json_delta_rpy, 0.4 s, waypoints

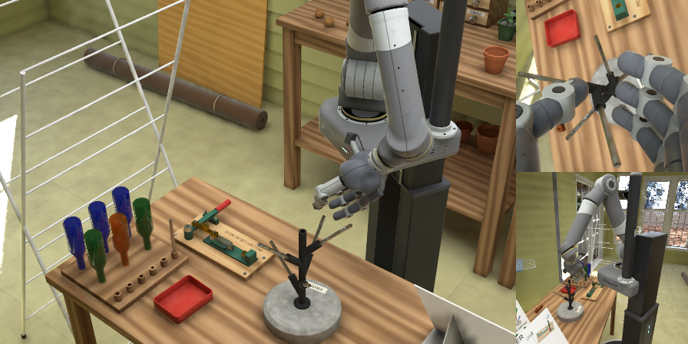R 286 236 344, 43 -45 -78, -90 -17 -40, 25, tips 0 -25 176, 30 23 178, 0 23 178, -30 23 178. Base. Camera 925 1433 1388, -30 -76 -58, -92 38 -3

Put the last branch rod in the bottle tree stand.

{"arm": {"position": {"x": 25.7, "y": -54.5, "z": -0.2}, "rotation": {"roll": 4.4, "pitch": -13.4, "yaw": -22.2}, "thumb": {"thumb_x": 0.0, "thumb_y": -0.4, "thumb_z": -0.1}, "index": {"index_x": 0.0, "index_y": 0.2, "index_z": 0.2}, "middle": {"middle_x": 0.0, "middle_y": 0.3, "middle_z": 0.3}, "ring": {"ring_x": 0.0, "ring_y": 0.1, "ring_z": 0.1}}, "base": {"forward": 0.1, "left": 0.0, "turn_left": 0.0}}
